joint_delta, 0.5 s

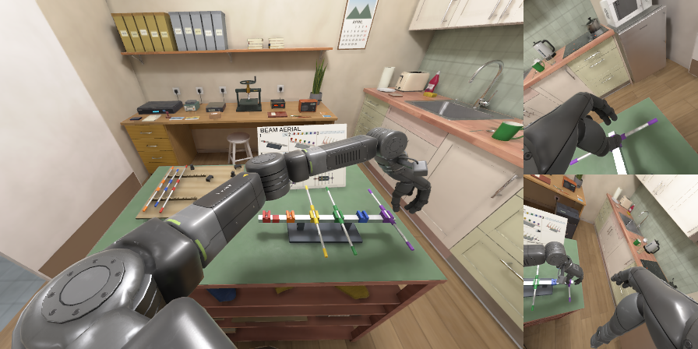R joints 130 28 -72 81 -92 109 -127, 445 -132 519, 0 0 -100, 100 0 0, 96, tips 15 -12 123, 21 106 124, 4 106 125, -13 107 122, -28 104 102. L joints 85 8 -70 55 88 -65 -6, 602 -54 160, -14 -12 -98, -63 78 -1, 24, tips 15 -27 125, 24 -66 125, 6 -67 125, -10 -40 66, -21 -39 59. Torso joints 311. Base. Head 38 36. Camera 76 53 556, 62 50 -61, 62 -79 -2

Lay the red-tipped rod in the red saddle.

R506493501504503505511500 L498516501526498501510499t500500500i500500500m500500500r500500500l501500499 B471534500
